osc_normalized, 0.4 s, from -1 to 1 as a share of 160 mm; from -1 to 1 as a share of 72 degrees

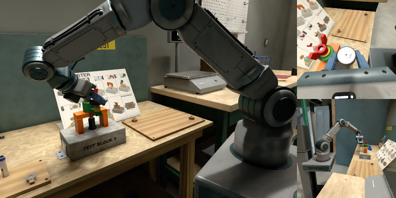R 535 245 190, 11 -77 -63, -99 -13 -1, 49. Base. Camera -7 603 355, 62 -74 -25, -77 -64 -2

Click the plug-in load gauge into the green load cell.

[0.000, 0.000, 0.000, 0.000, 0.000, 0.000, -0.12, 0.000, 0.000, 0.000]
